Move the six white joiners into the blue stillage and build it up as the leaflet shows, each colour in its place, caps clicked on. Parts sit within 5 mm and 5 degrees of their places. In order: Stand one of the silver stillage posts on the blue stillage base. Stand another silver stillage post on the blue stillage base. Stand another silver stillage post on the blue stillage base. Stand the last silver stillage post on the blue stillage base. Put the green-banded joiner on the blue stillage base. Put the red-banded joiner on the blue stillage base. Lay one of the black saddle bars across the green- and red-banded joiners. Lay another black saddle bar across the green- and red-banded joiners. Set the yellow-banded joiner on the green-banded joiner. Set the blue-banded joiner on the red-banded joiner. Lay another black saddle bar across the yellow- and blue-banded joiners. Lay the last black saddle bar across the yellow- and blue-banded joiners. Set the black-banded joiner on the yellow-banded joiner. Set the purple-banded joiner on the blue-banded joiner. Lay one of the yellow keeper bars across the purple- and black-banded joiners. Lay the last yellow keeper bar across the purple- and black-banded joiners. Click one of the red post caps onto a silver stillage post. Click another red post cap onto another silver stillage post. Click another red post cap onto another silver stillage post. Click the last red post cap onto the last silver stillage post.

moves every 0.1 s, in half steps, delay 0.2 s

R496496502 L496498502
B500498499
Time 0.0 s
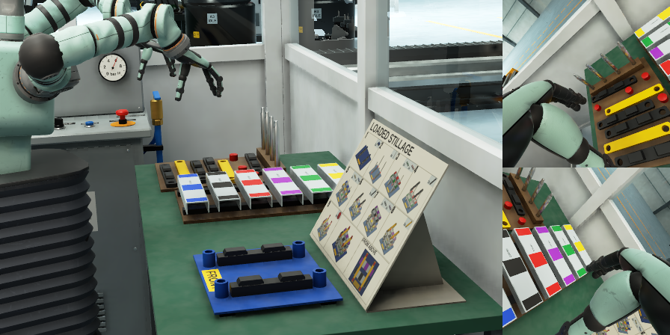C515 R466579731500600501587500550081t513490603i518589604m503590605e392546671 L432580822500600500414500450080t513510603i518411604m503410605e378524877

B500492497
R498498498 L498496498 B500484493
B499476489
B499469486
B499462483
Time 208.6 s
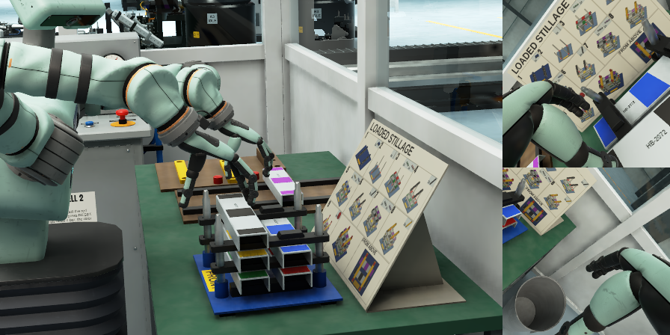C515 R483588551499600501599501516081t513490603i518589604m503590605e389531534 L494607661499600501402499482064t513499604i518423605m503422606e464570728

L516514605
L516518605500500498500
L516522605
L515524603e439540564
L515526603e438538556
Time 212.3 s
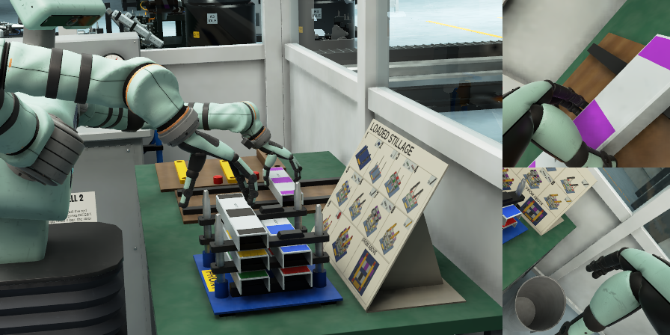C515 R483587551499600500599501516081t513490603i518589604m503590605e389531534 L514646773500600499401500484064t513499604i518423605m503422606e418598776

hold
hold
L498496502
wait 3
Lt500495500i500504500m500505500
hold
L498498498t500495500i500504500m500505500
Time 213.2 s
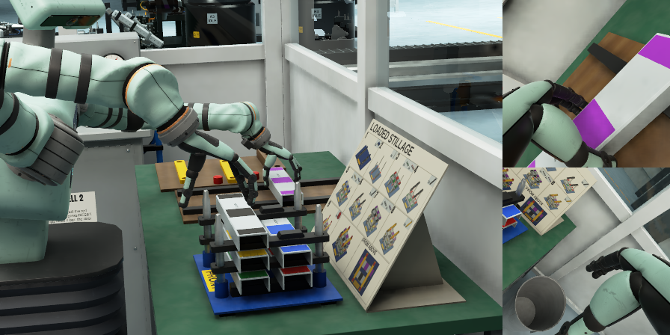C515 R483587551499600500599501516081t513490603i518589604m503590605e389531534 L514646774500600500401500484062t513498604i518424605m503423606e417598776

Lt500495500i500504500m500505500
L496498500t500495500i500504500m500500499
Lt500499500i500499500m500500499
Lt500493500i500503500m500503499
Lt500487499i500509500m500506500
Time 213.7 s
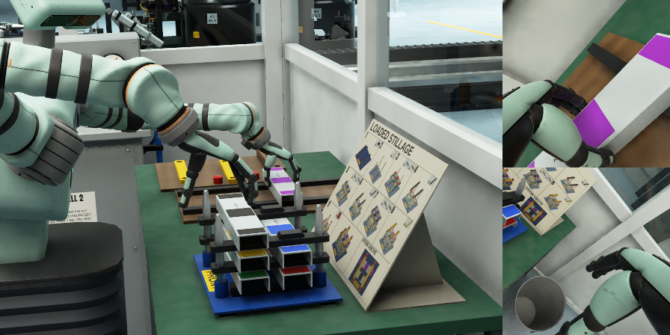C515 R483587551499600500599501516081t513490603i518589604m503590605e389531534 L514646774500600500401500484053t513493604i518427605m503427605e417598776

Lt501482498i500512499m500508499
hold
L498484500t501482498i500513499m500508499
L498458500
L498438494i499512499
L495430482
L489440459
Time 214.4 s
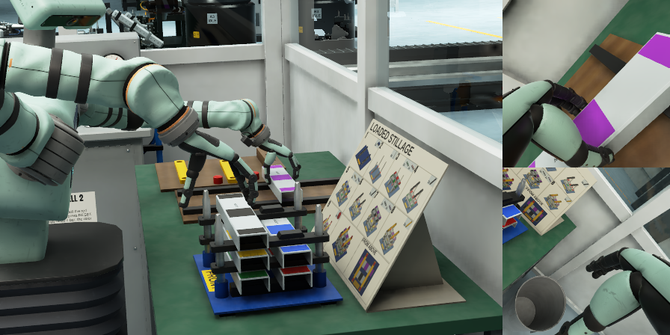C515 R483587551499600500599501516081t513490603i518589604m503590605e389531534 L514643774500600500401500484051t513492605i518429605m503428605e417596776

L483456429
L481468406
L481472400500498500500
L481472400
L479472400
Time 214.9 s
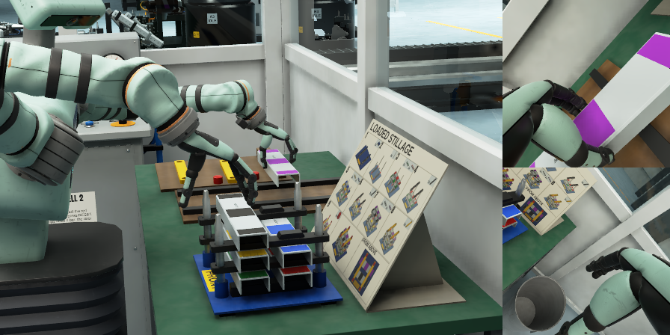C515 R483587551499600500599501516081t513490603i518589604m503590605e389531534 L511630759500600500401500484051t513492605i517429605m503429605e417590778

L479472400
L479472400
L479472400t500481497
L479472400
L481472400498500500500
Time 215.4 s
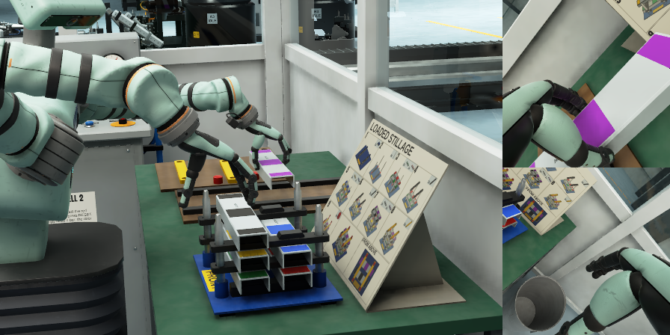C515 R483587551499600500599501516081t513490603i518589604m503590605e389531534 L506622729501600500401501483050t513492605i517429605m503429605e427589773

L481472402
L479472402
L479472402
L483474403
L487474401500498500500e565480429
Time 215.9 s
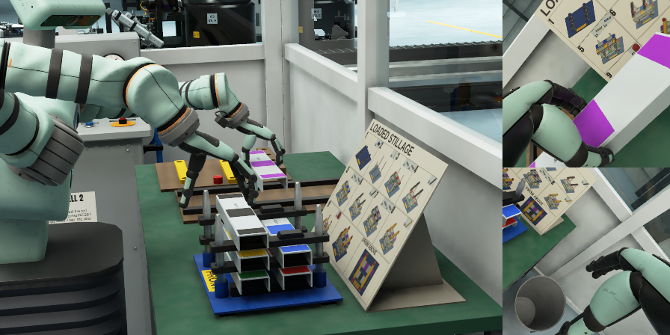C515 R483588551499600500599501516081t513490603i518589604m503590605e389531534 L501616702501600500402501483050t513492604i517429605m503428605e444585761

L491476401
L497480400498500502500
L505484400
L511486403498500500500
L519488403e533494406
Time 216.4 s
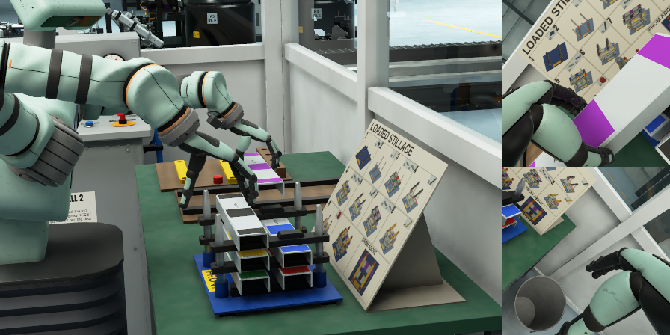C515 R483588551499600500599501516081t513490603i518589604m503590605e389531534 L499611676500600500402500482050t513492604i517429605m503428605e457579744

L525492404e527504402
L529498410e519506405
L528502418498500498500e510508413
L521512435
L511530461
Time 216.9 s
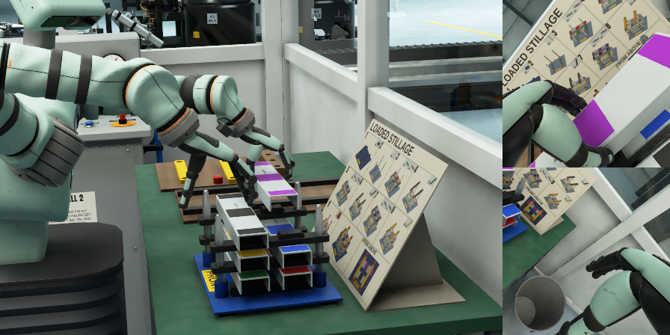C515 R483588551499600500599501516081t513490603i518589604m503590605e389531534 L506610647499600500402499481050t513492604i517429605m503428605e467576713

L505530482
hold
L500500504
hold
hold
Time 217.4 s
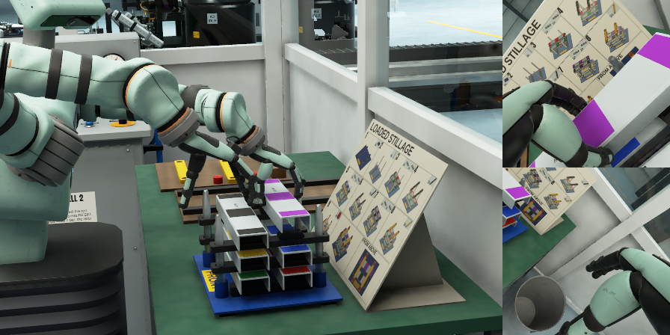C515 R483588551499600501599501516081t513490603i518589604m503590605e389531534 L509616638500600500402500481050t513492604i517429605m503428605e467580707

hold
hold
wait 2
L498510506502500500500
L498524506t499481498i500512499
L498524504
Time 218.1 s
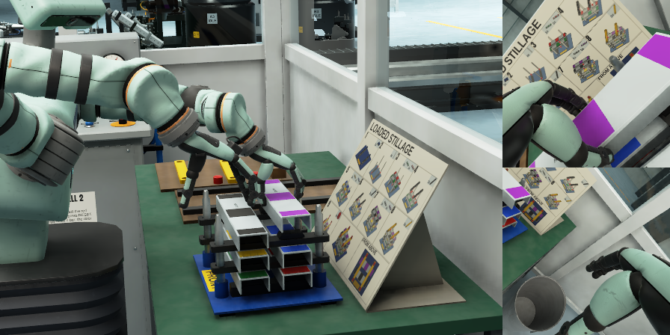C515 R483588551499600501599501516081t513490603i518589604m503590605e389531534 L509616639500600500402500481050t513492604i517429605m503428605e466580707

L498518502
L498510502
L498500502500500500500
hold
hold
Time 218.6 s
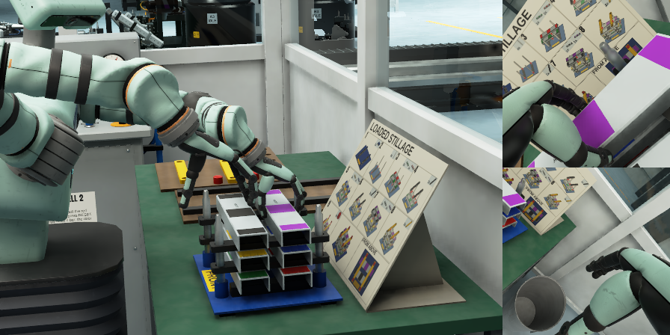C515 R483588551499600501599501516081t513490603i518589604m503590605e389531534 L509622639500600501402500481051t512492604i517429605m503428605e466584707

Lt501486499i500508500m500505500
Lt500495500i500503500m500502500
Lt500501500i500499500m500499500
Lt500501500i500499500m500499500
Lt500501500i500498500m500498500
L496490502t500502500i500498500m500497500
L496464502t500505500i500495500m500495500
L496436506i500496500m500497500
L488426529498502500500t501503500i500498500
